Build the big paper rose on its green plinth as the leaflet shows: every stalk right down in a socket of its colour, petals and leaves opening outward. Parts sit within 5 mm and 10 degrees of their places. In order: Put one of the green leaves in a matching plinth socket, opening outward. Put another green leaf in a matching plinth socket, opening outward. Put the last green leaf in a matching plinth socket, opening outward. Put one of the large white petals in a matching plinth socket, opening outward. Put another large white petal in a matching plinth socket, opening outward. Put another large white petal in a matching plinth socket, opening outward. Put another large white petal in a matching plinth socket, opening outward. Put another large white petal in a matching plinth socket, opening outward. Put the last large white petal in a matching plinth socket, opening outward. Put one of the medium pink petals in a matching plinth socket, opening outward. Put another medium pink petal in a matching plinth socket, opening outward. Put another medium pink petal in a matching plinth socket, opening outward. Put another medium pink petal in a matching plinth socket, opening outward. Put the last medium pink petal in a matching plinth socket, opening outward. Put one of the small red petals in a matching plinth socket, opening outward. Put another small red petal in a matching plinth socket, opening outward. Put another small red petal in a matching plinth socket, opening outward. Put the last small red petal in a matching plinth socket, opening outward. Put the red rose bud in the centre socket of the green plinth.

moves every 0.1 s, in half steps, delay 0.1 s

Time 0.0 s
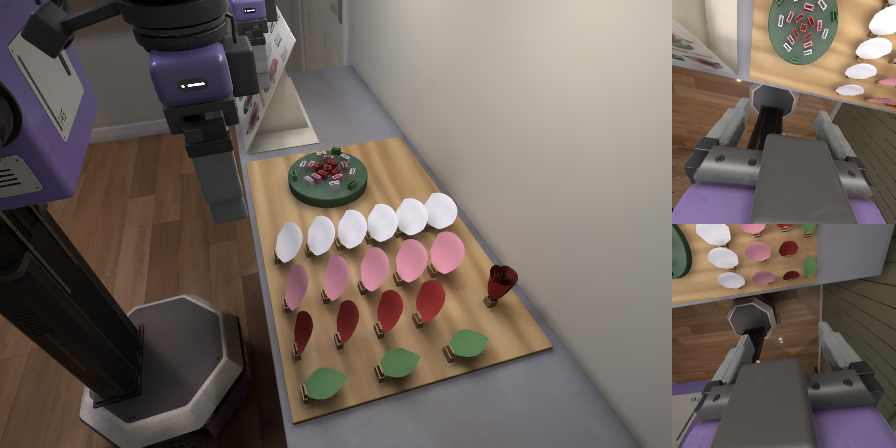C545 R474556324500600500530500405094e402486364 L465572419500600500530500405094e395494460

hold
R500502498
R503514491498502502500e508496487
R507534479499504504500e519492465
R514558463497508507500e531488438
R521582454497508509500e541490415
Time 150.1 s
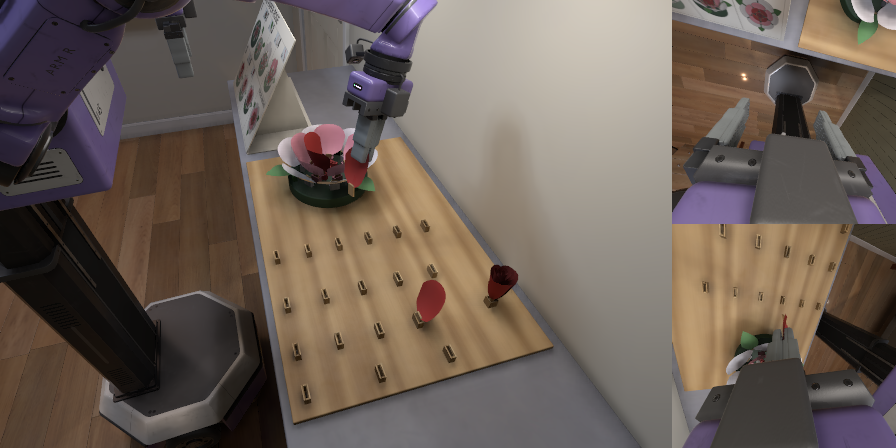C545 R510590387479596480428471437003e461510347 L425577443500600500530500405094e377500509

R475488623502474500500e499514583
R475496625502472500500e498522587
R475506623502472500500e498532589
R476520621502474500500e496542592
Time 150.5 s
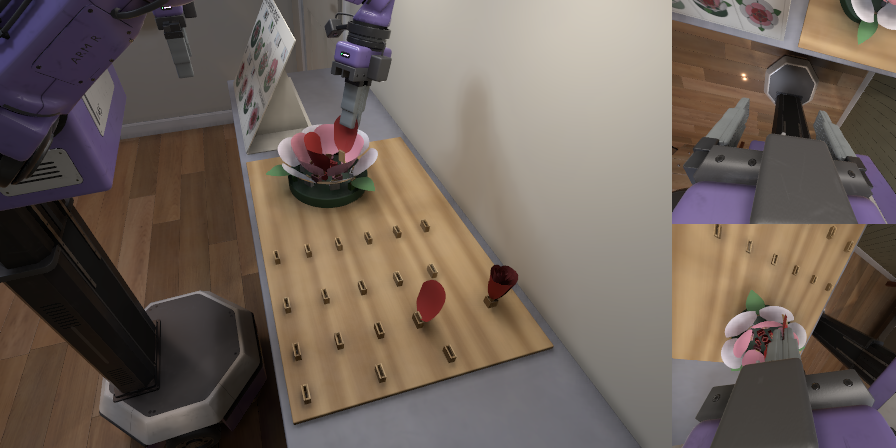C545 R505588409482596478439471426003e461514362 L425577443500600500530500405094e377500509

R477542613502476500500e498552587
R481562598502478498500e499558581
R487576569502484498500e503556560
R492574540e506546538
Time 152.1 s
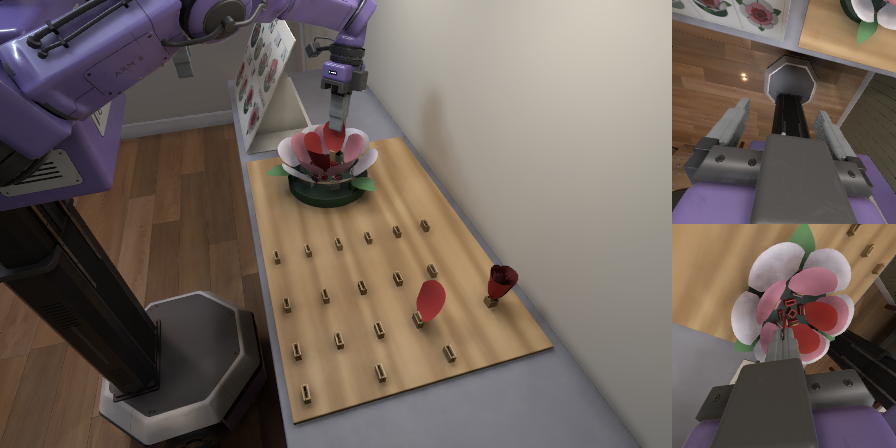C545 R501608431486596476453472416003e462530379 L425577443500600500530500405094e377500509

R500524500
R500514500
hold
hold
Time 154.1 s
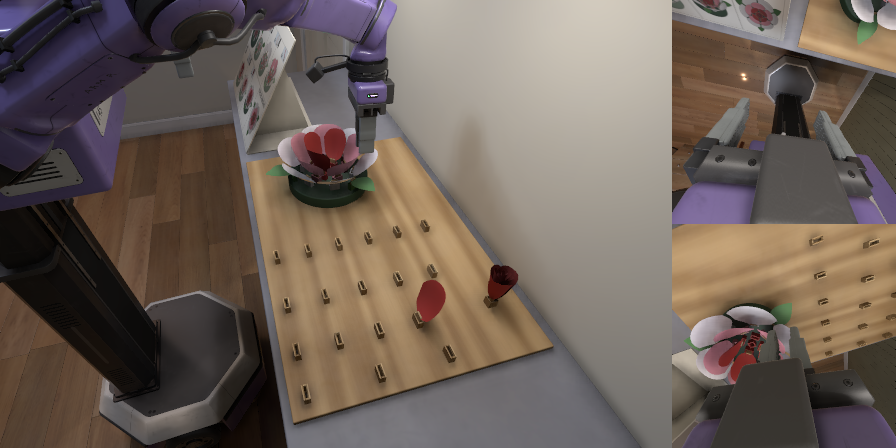C545 R516601400502600492527492404018e468521337 L425577444500600500530500405094e377500509

R546508379518416509500e500554381
R544510380516418512500e496560399
R544510380514418514500e496558424
R544512380511418517500e498554448
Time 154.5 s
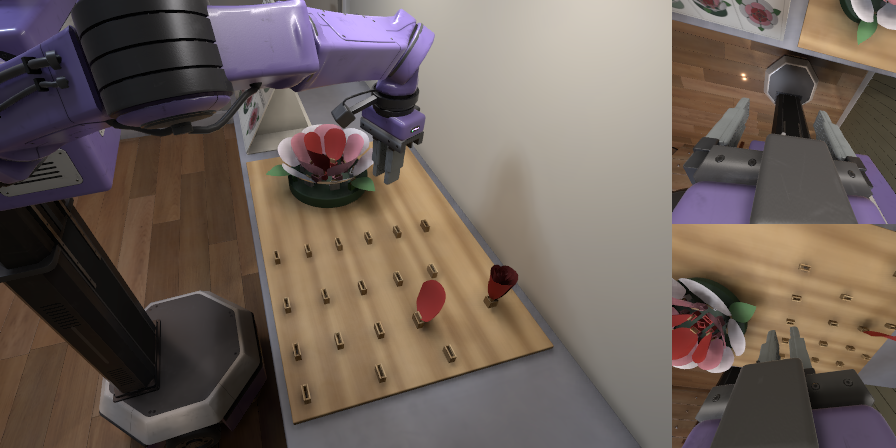C545 R524603379497600503570504429018e467531319 L425577443500600500530500405094e377500509

R542514380511418517500e503550467
R542516378507416519500e509546491
R541516376505416519500e513546506
R543518374503418520500
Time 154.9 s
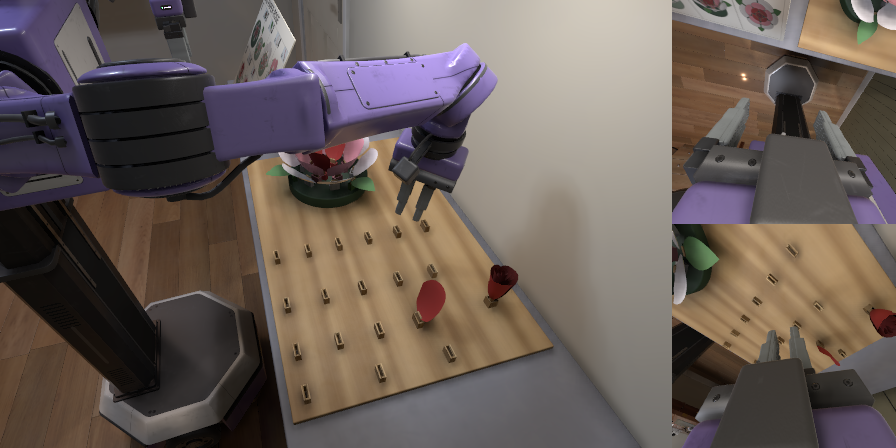C545 R532605358484599505594516471018e468539315 L425577443500600500530500405094e377500509

R542520378501420518500
R536524393499430516500
R527524417498444512500
R517518451497466509500
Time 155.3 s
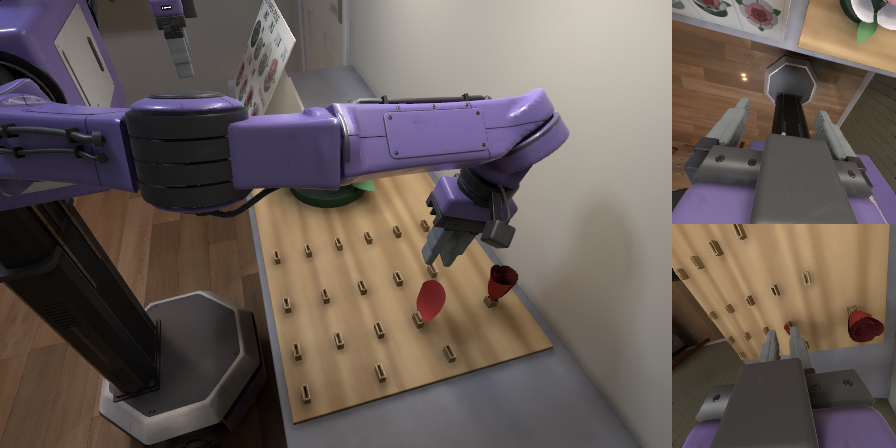C545 R538609338473596496595527515018e472547322 L425577443500600500530500405094e377500509

hold
R503500495
hold
hold
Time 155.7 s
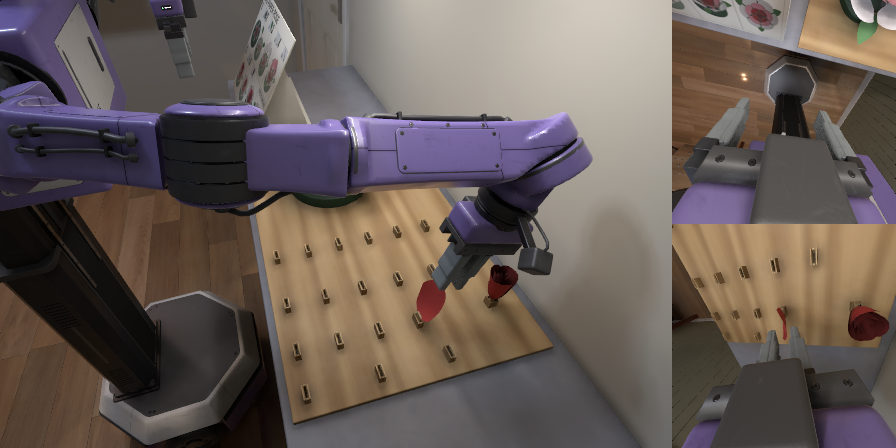C545 R540611333471595493592530525018e473549325 L425577443500600500530500405094e377500509

R494522499500500498500
R490542498500500498496
R485550496
R490538498500500498496
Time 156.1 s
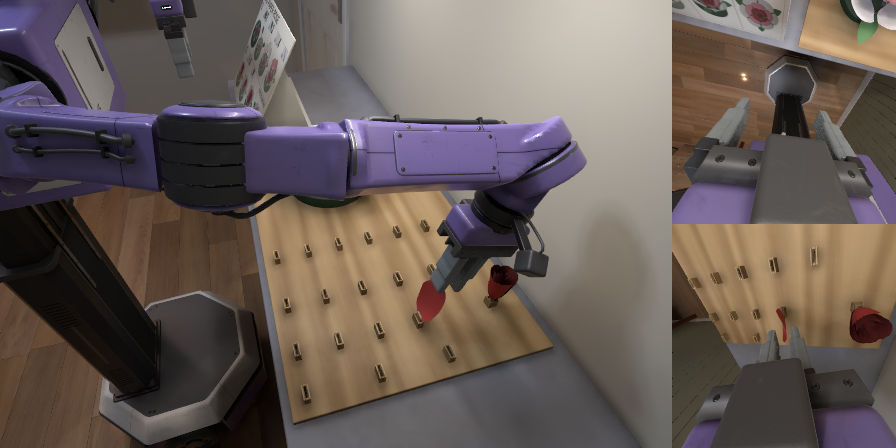C545 R539615333472596492592530525014e473549322 L425577443500600500530500405094e377500509

R494522499
hold
R498502500
R498500500500500500497
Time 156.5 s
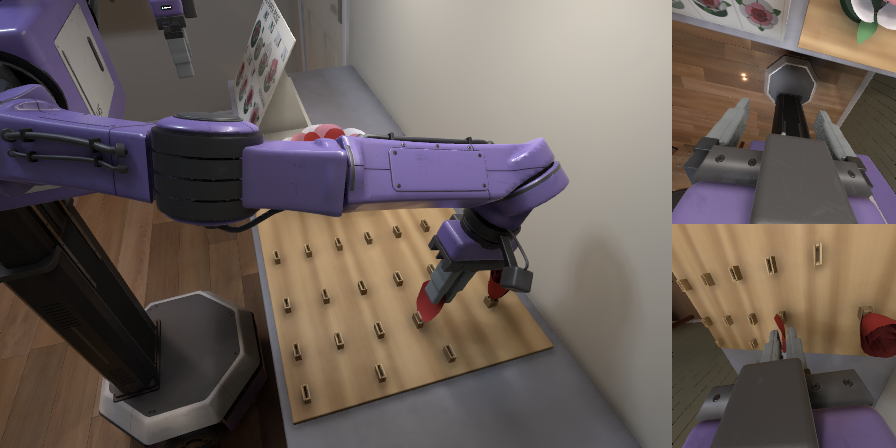C545 R538619333472596492592529525012e472550321 L425577443500600500530500405094e377500509

hold
R500500500500500500497
hold
hold
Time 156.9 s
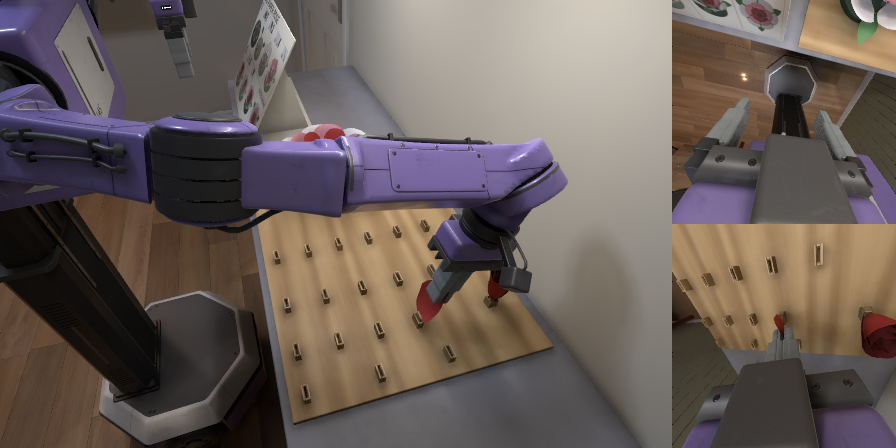C545 R538619333472596492592529525003e472550321 L425577443500600500530500405094e377500509

hold
hold
R500500500500500500506
R500500502
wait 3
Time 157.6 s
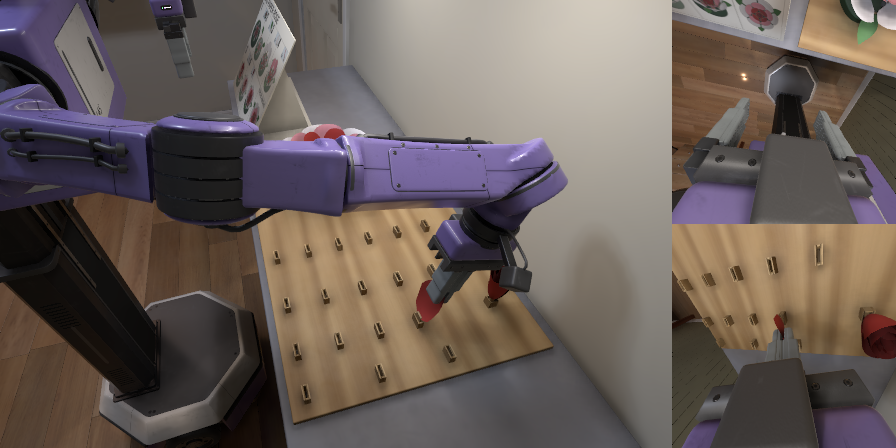C545 R538619333472596492592529525003e472550321 L425577443500600500530500405094e377500509

hold
R500488500
R500476500
R500458500
R497448507
R486438539500510500500e492472489
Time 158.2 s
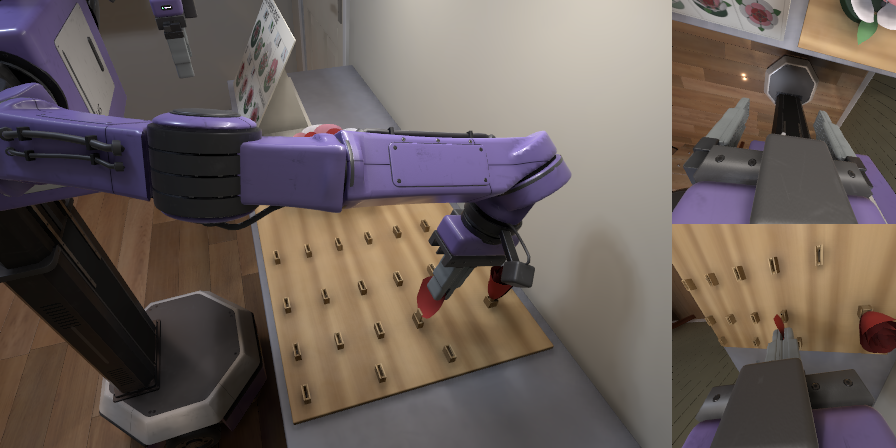C545 R538614333472596492592529525004e472547320 L425577443500600500530500405094e377500509

R469434576500520500500
R458436606500528500500
R450440617500532500500
R448446623500532502500
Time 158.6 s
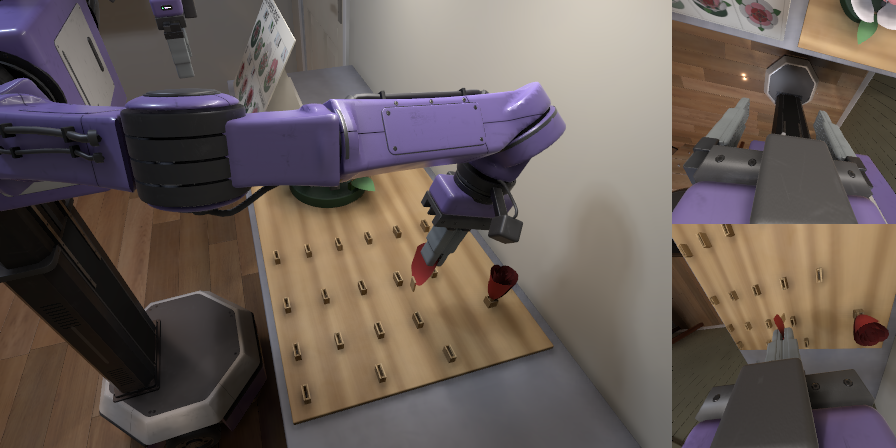C545 R533603345472596495595528514003e470540318 L425577443500600500530500405094e377500509

R449450625500534502500e497462517 L500500500
R449456627502534502500
R449460627502534502500
R449462629502534500500
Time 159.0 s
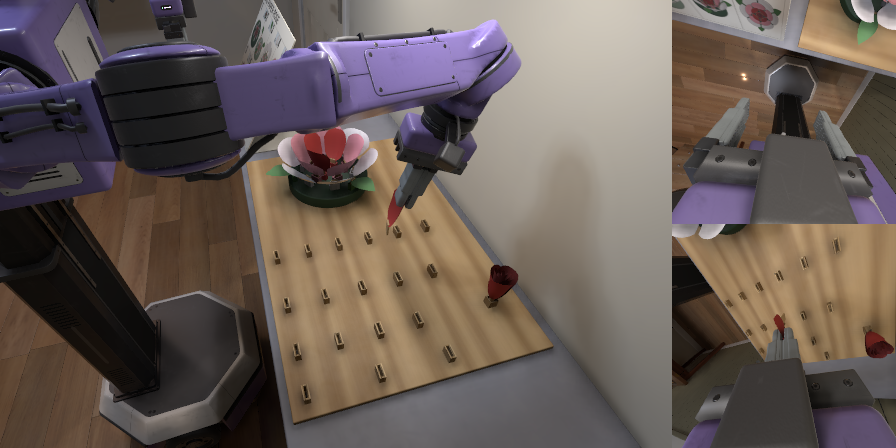C545 R524595367472596501596528495003e469533321 L425577443500600500530500405094e377499509

R447466630500534500500e500468540
R448470634500536500500e501472546
R448476634502536500500e502474550
R448486632502536500500e502476554
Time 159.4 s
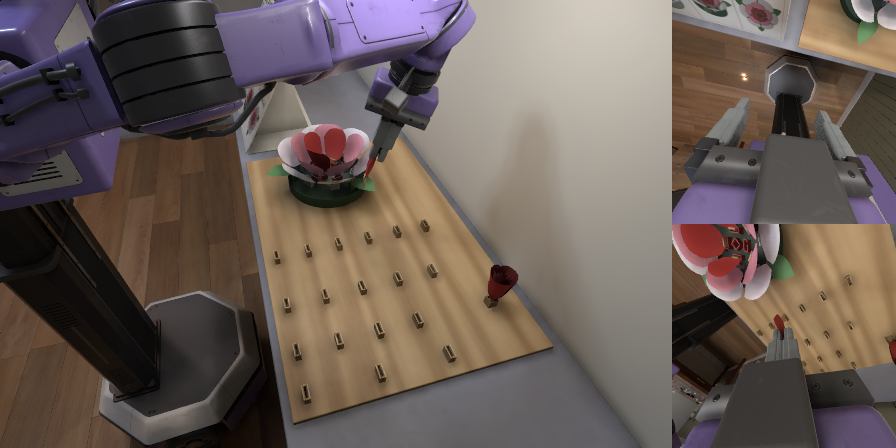C545 R515589389473596506593528476003e469528329 L425577443500600500530500405094e377500509

R449502629502534500500e503484558
R454532619502532500500e507498558
R461562601502526500500e510512553
R474580567502518500500e514526536
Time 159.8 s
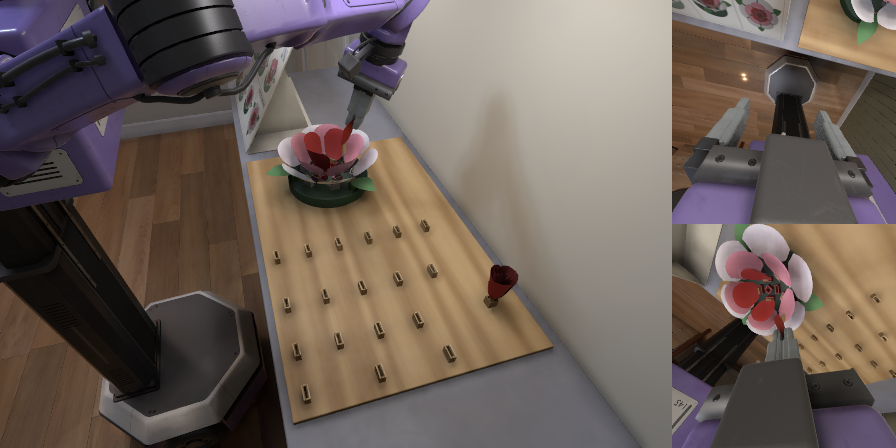C545 R507591411475596512586528458004e470526339 L425577443500600500530500405094e377500509

R487582534502510500500
R498558510
R500530500
hold
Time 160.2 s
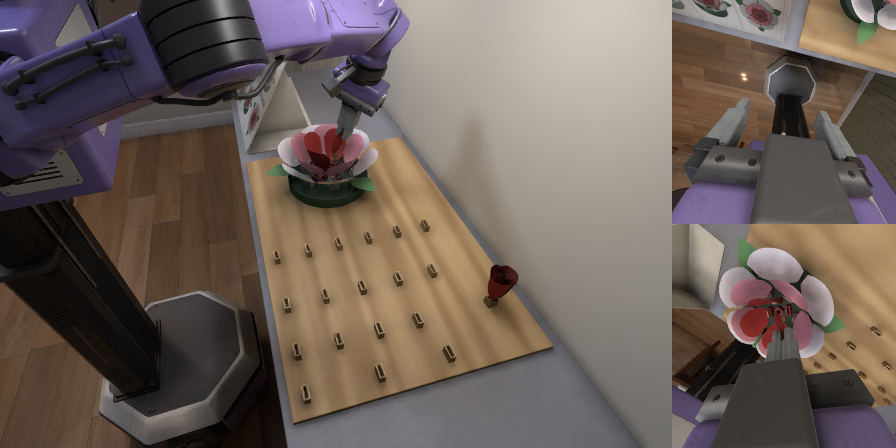C545 R504603417476596514583528453004e472530342 L425577443500600500530500405094e377500509

hold
hold
R500516500498500500500
R500530500
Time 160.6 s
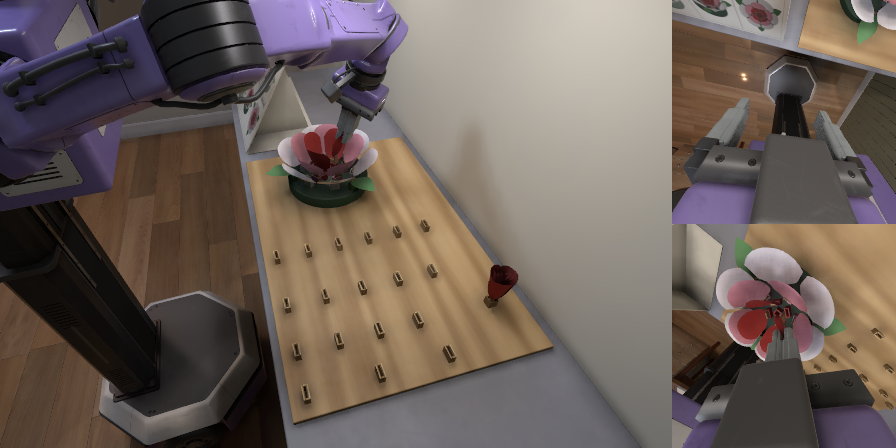C545 R504603417476596514584528453004e472530342 L425577443500600500530500405094e377500509

R500540500
R500536500
R500530500
R500524498
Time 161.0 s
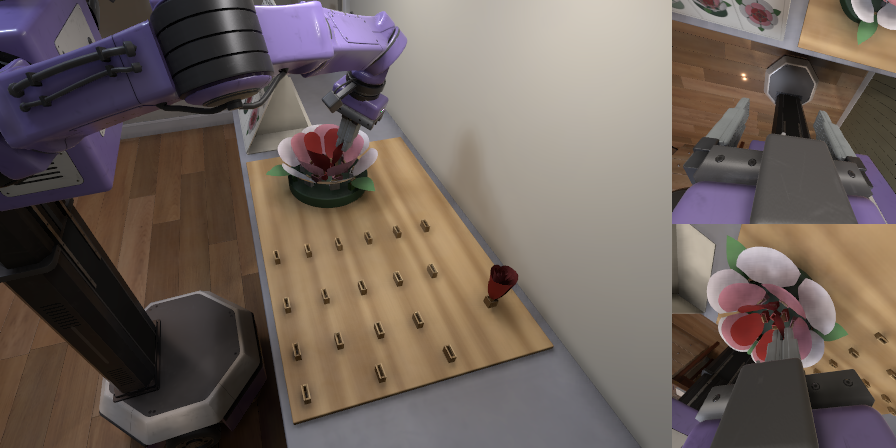C545 R504609417476596513583528452004e473533343 L425577443500600500530500405094e377500509

R500514500
R500506500
hold
hold
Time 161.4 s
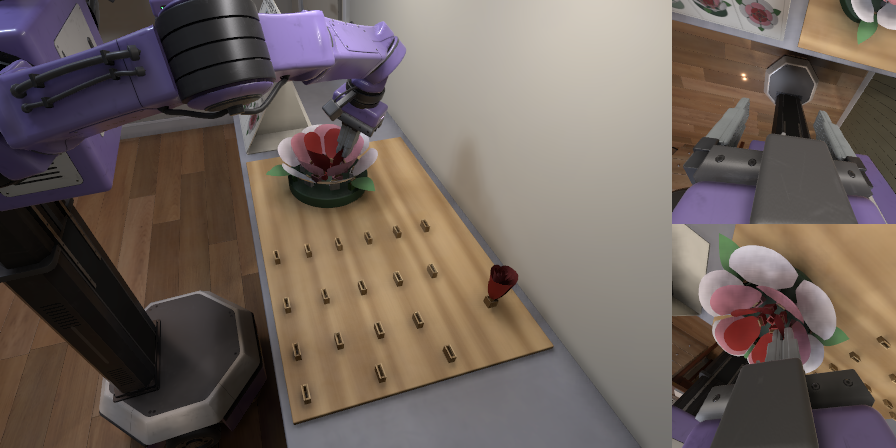C545 R504612417476596513584528452003e473533343 L425577443500600500530500405094e377500509

R500504500500500502512
hold
hold
hold
R502484498
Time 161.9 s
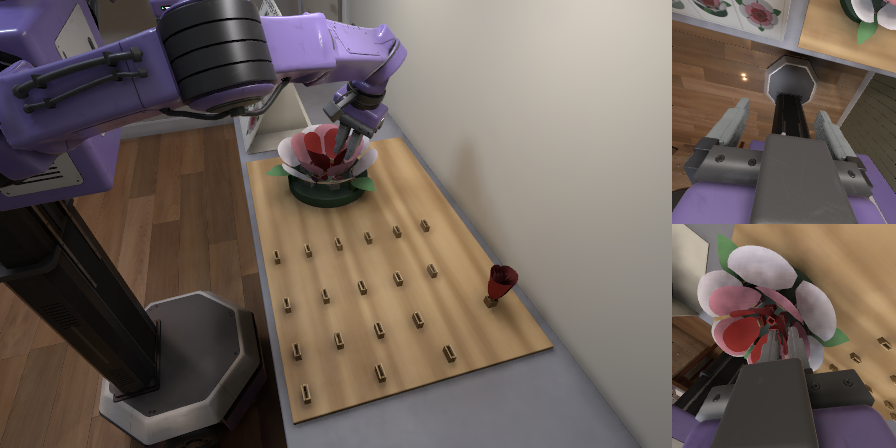C545 R504612417475596514583529452015e473534343 L425577443500600500530500405094e377500509

R509460495
R527450476501506496536e494482477
R548462446503516491500e492486449
R566484417504526485500e491492427
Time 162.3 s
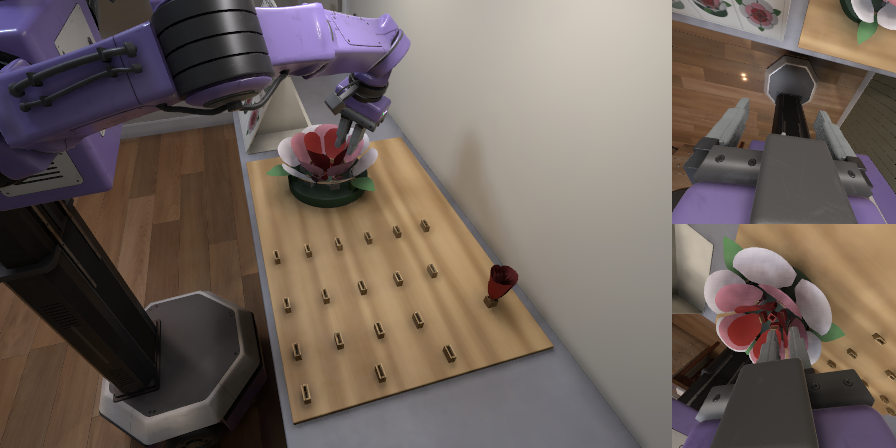C545 R507606415476596514583528451048e472531340 L425577444500600500530500405094e377500509

R576498401505532483500
R577502397505532483500
R577504399505532483500
R575504399503532481500
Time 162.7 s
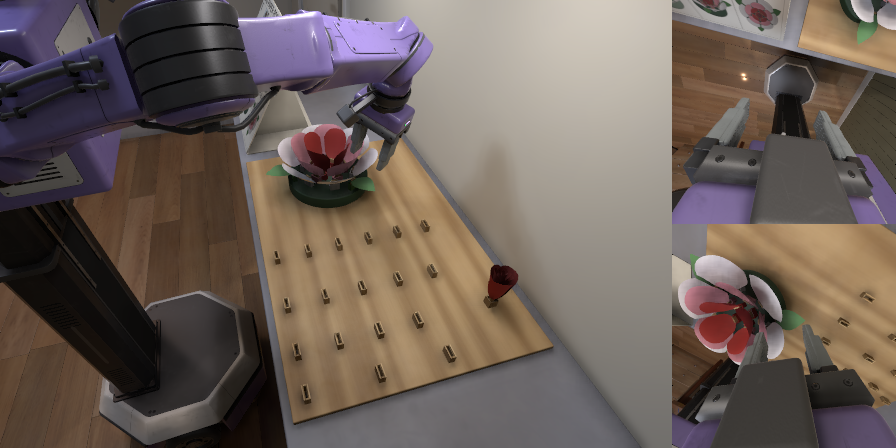C545 R520605399489597521575522438051e470531326 L425577443500600500530500405094e377500509

R577504399501532480500e482506438
R577506397501534480500e483508444
R577506397501534482500e484512450
R577508397499534482500e483510458
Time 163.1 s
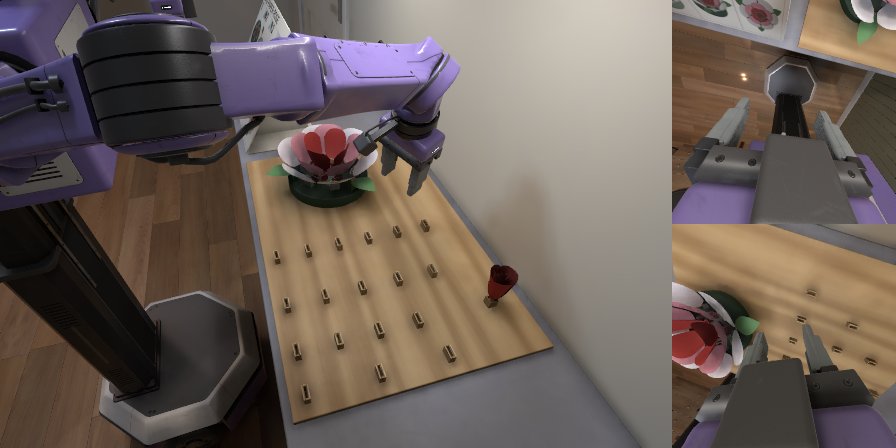C545 R533606381504597523563515424051e467532317 L425577443500600500530500405094e377500509

R577506397499532482500
R577506397497532480500
R577508395497532480500
R577510395497532480500
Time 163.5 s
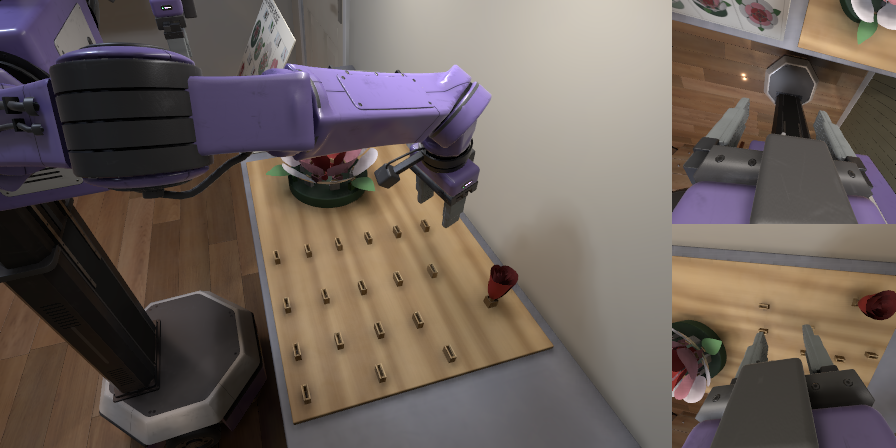C545 R546607363519596520549509413051e465534311 L425577443500600500530500405094e377500509

R576512393495532481500e500518488
R570516402495530483500e503520493
R560518418496526485500e506520499
R542518443496518490500e507516505
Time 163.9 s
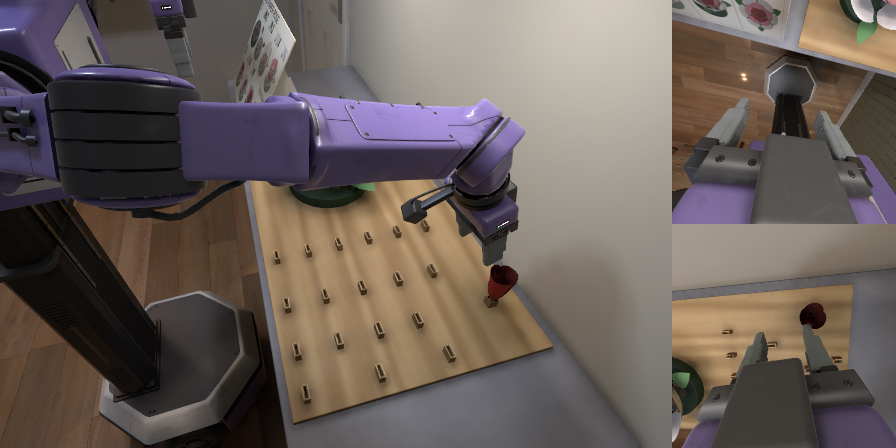C545 R559610345532594513532502405051e465537310 L425577443500600500530500405094e377499509

R522512470497510494500
hold
hold
hold
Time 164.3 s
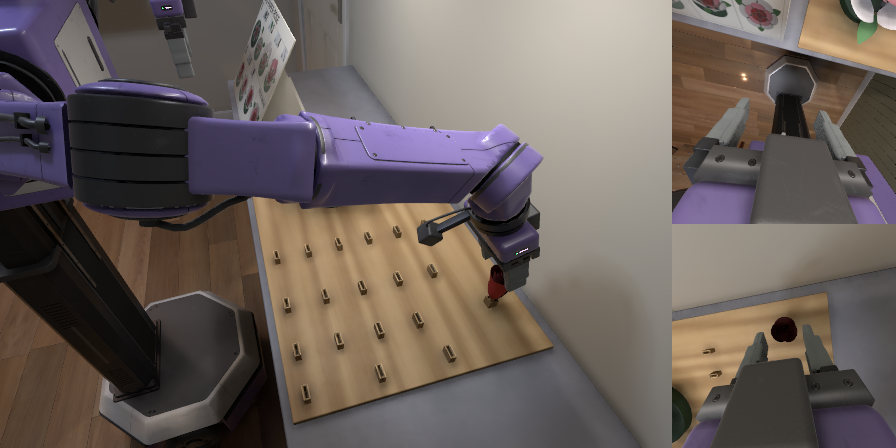C545 R563612340536593510526500404051e466538310 L425577443500600500530500405094e377499509

hold
R509520503
R515540506500500500496
R517548505
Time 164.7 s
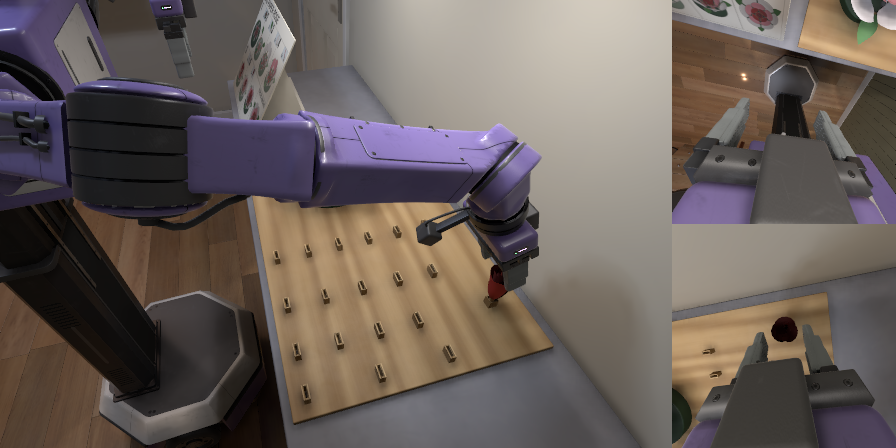C545 R564613340536593510527500404051e467539312 L425577443500600500530500405094e377499509

R515538504500500500496
R508522501
hold
hold
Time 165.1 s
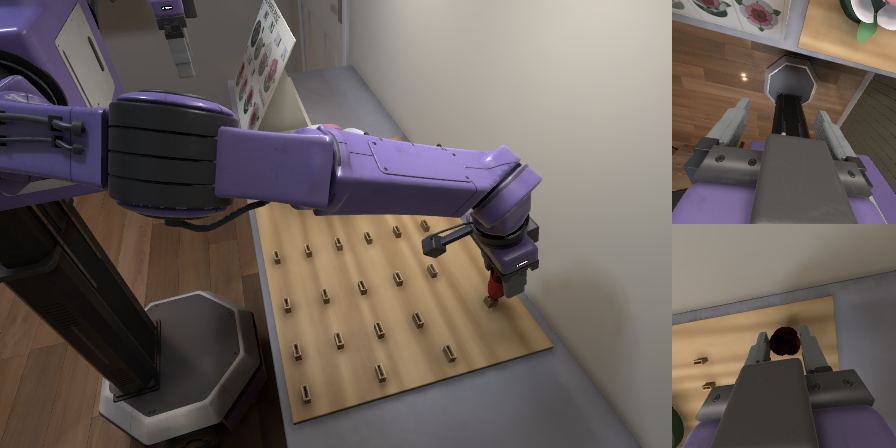C545 R566620341536593510526500404043e469543315 L425577443500600500530500405094e377499509

R500498502500500498496
hold
R500500500500500500496
hold
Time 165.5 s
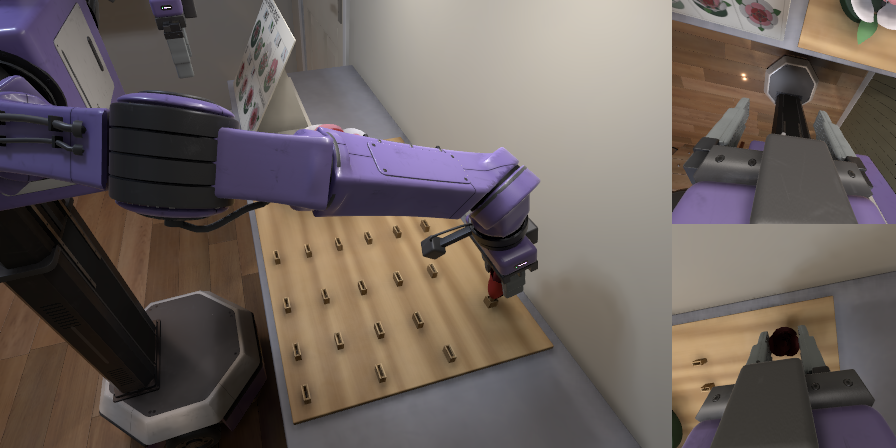C545 R566620341537593510526500404039e469542315 L425577443500600500530500405094e377499509

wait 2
R500500500500500500496
hold
R500494502
R500484502
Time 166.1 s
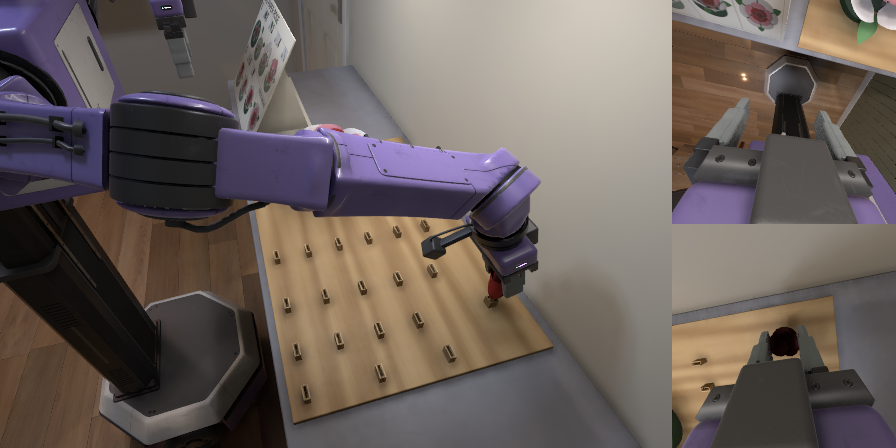C545 R566620341536593510526500404038e469542315 L425577443500600500530500405094e377499509

R500468500
R500454500
R484444517
R461442547e479456481
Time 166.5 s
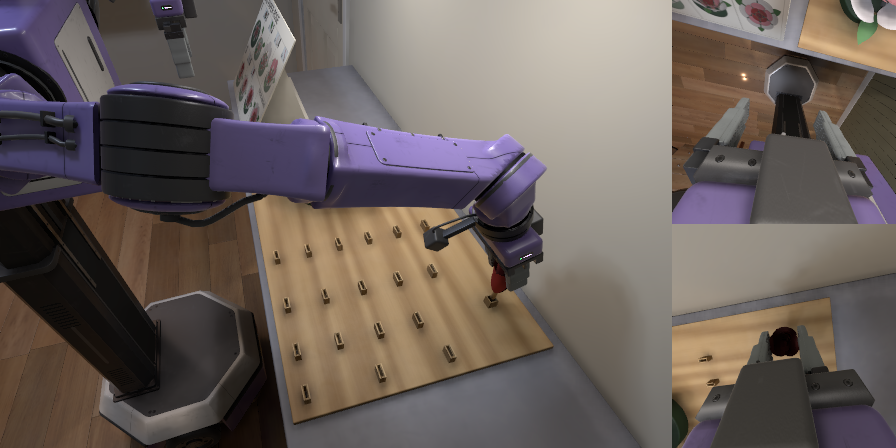C545 R566613341536593510527500404038e468539314 L425577443500600500530500405094e377499509

R435444577e472444478
R421448593e473444484
R416450598
R416454598
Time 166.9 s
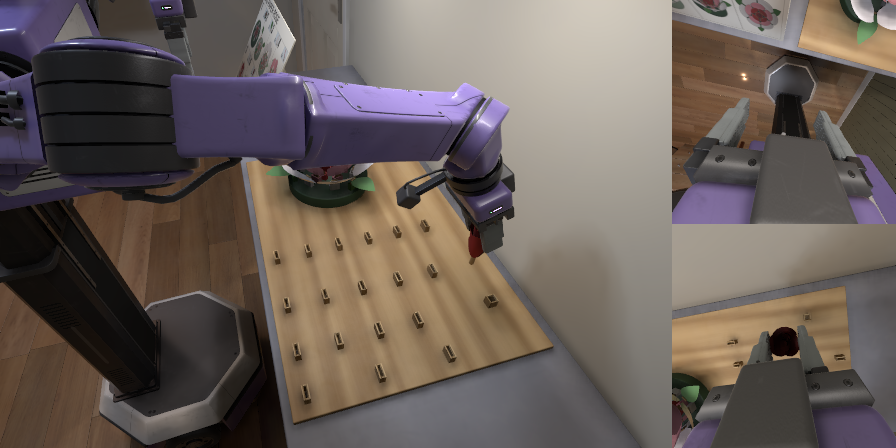C545 R554603355537592510526500404038e463529311 L425577443500600500530500405094e377499509

R418456598
R416458598e483450519
R416460598e486452525
R416460600e487454530
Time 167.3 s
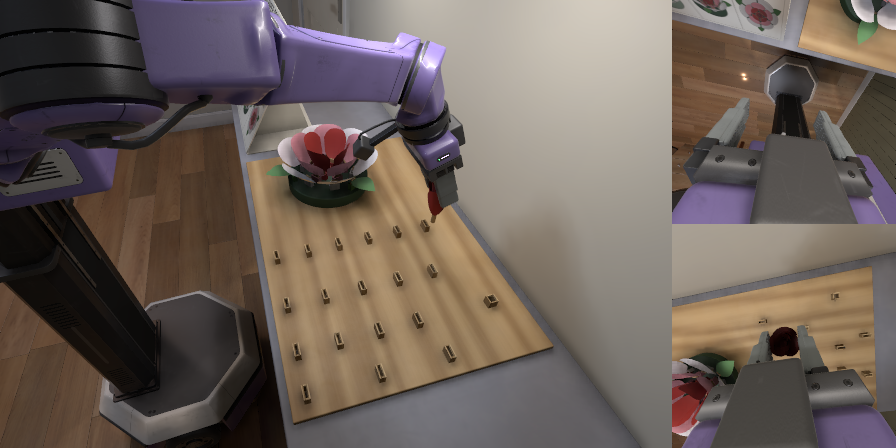C545 R540596372537592510526500404038e460520313 L425577443500600500530500405094e377500509

R417462602e488450540
R415466602e487452547
R415468600e488452551
R415472600e487456557
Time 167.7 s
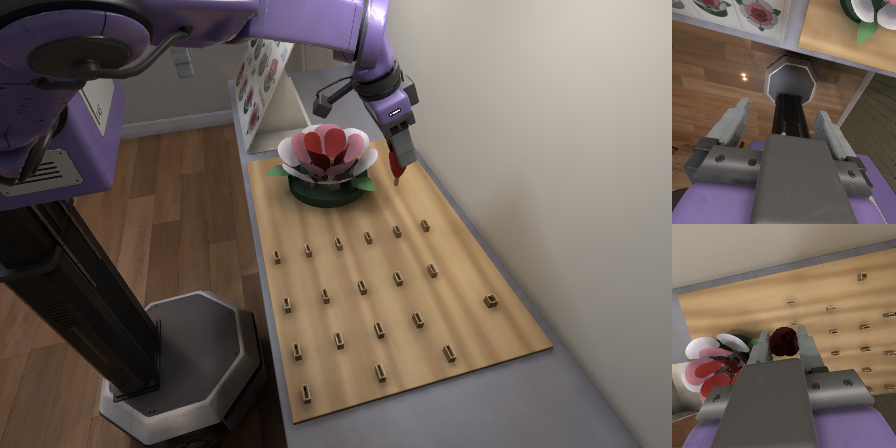C545 R525590389537593510526500404038e457511321 L425577443500600500530500405094e377500509

R415476600e488458563
R413482603e487462569
R413492603e489466575
R415506602e490472580
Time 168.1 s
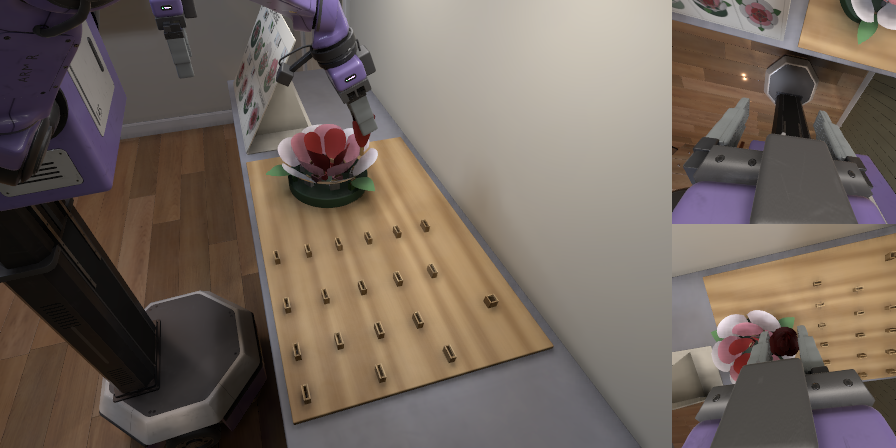C545 R510586407537593509526500403038e455504332 L425577443500600500530500405094e377500509

R422534593e495484584
R433566577e503500585
R454588554e511512573
R474590530e517520558
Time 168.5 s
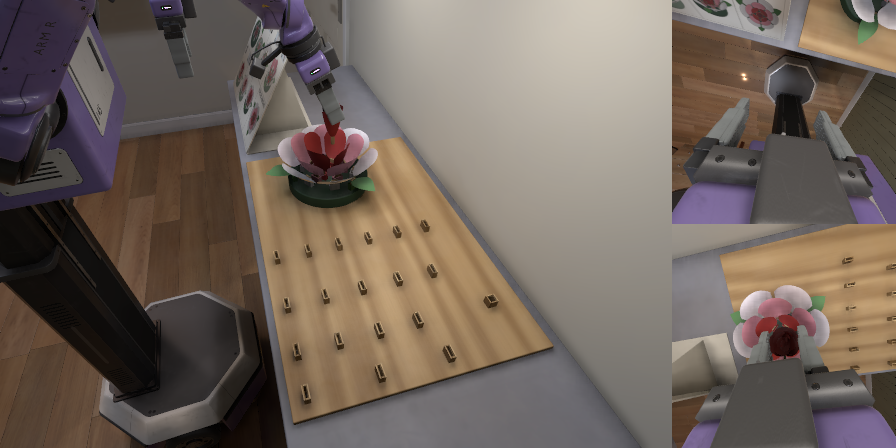C545 R498595422536593509526499403038e455503347 L425577443500600500530500405094e377500509

R492572511e516520536
R498542500
hold
hold
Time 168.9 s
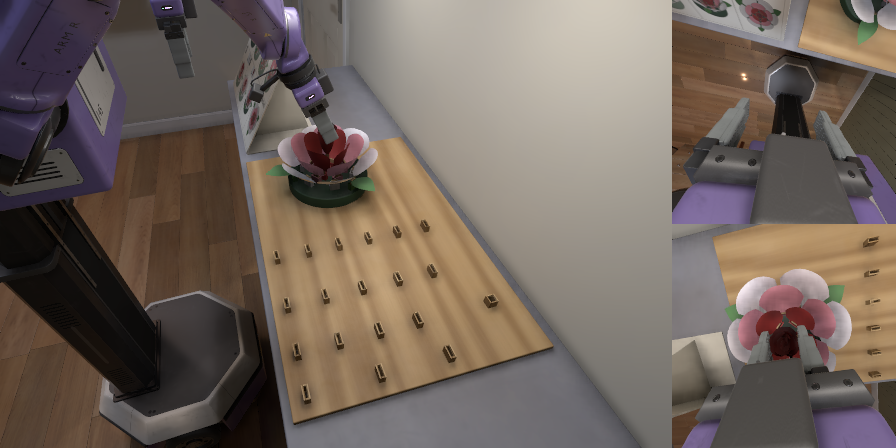C545 R497605423536593510526500404038e457505352 L425577443500600500530500405094e377500509

hold
hold
R502514500
R502528498
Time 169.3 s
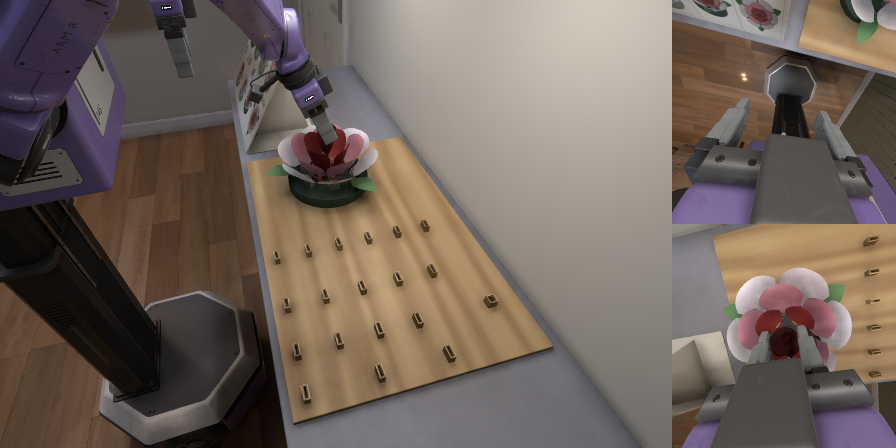C545 R497605423536593510526500404038e457505352 L425577443500600500530500405094e377500509

R500538498
R500536500
R500530500
R500524500
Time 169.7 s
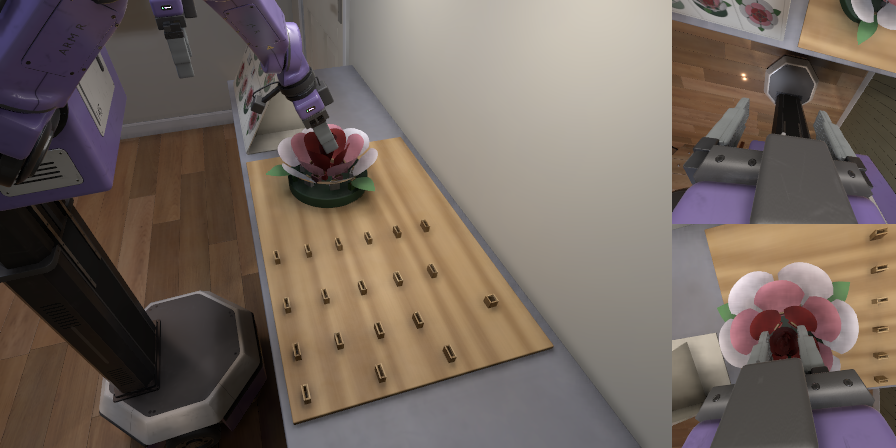C545 R497611423536593510526500404038e458507355 L425577443500600500530500405094e377500509

R500514500
hold
hold
R500502500500500500511
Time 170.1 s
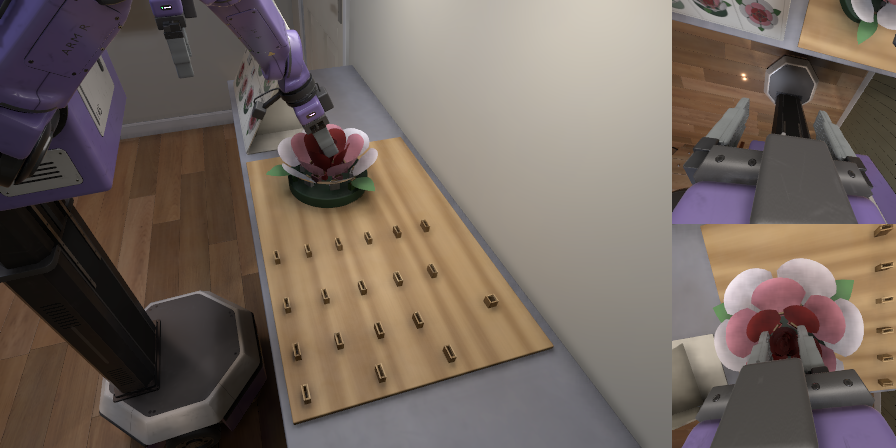C545 R497613423537593510526500404038e458508356 L425577443500600500530500405094e377500509

hold
R500502500
hold
R498496498
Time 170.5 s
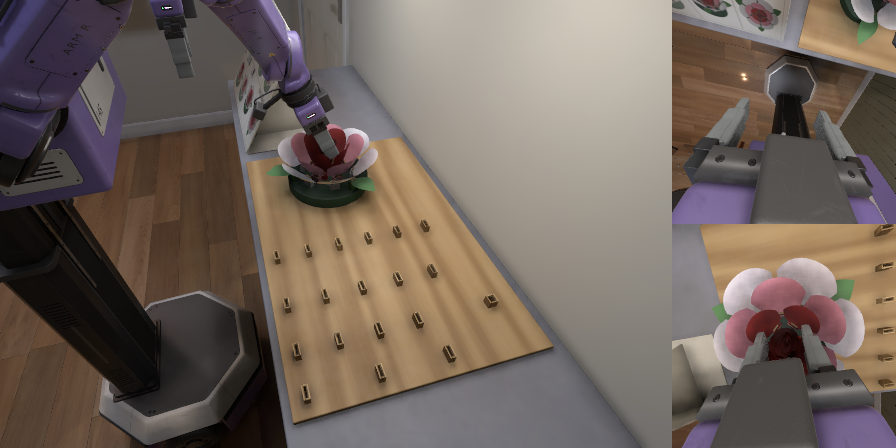C545 R497613423536593510526500404049e458508356 L425577443500600500530500405094e377500509

R490474498e495490483
R481448495498500502500
R481426495496500515500
R485416494492500528500
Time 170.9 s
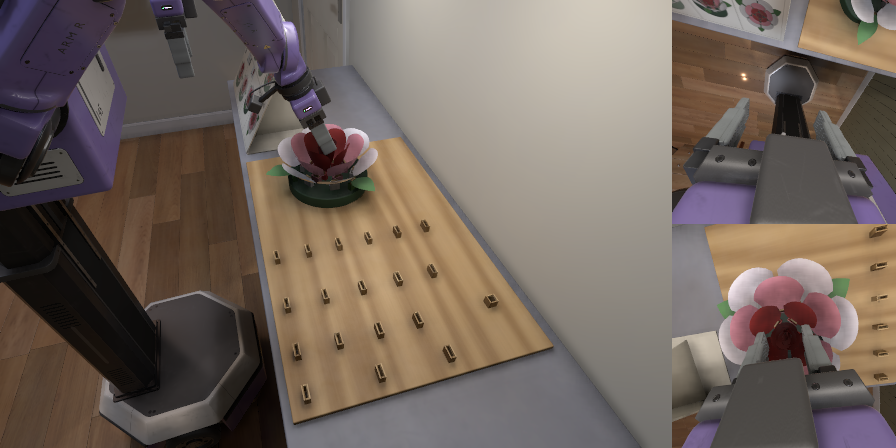C545 R494606422535593509527500404049e457505352 L425577443500600500530500405094e377500509

R489410496490500538500e511508456
R490410498490500540500e512512472
R490420500492500538500e510510484
R492434499492500530500e506506497
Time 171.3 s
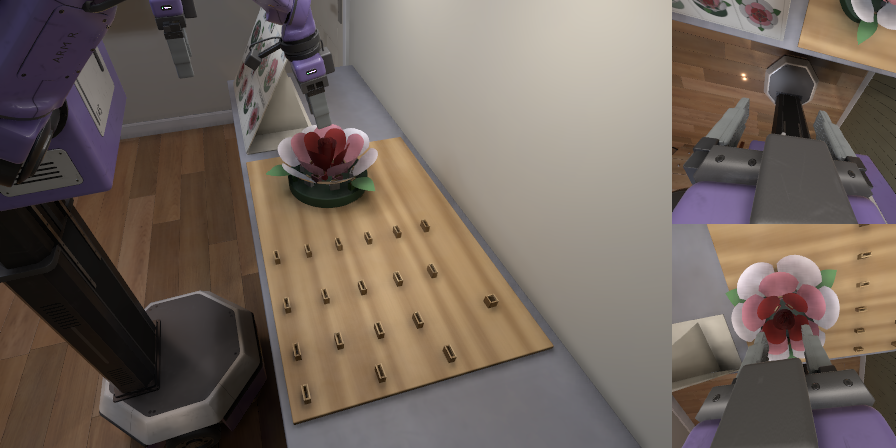C545 R493591422514599504526500404049e458506346 L425577443500600500530500405094e377500509

R494460499495500519500
R496480501
hold
L500500500
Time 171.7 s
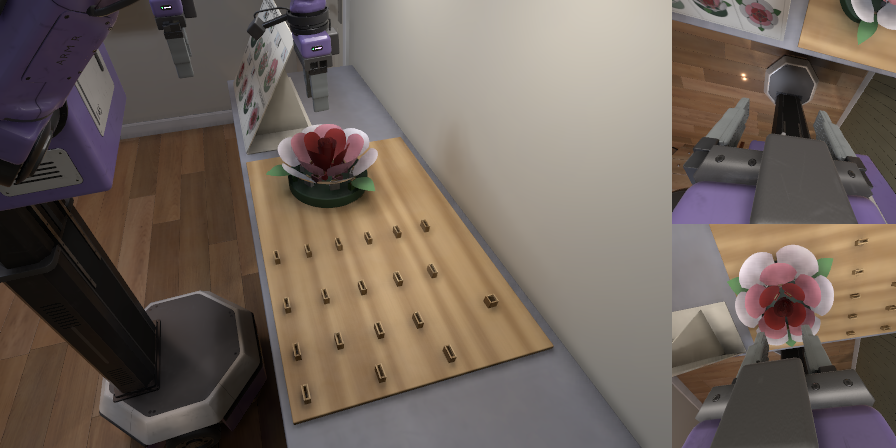C545 R492586422506600502526500404049e459507346 L425577443500600500530500405094e377500509

hold
hold
hold
hold
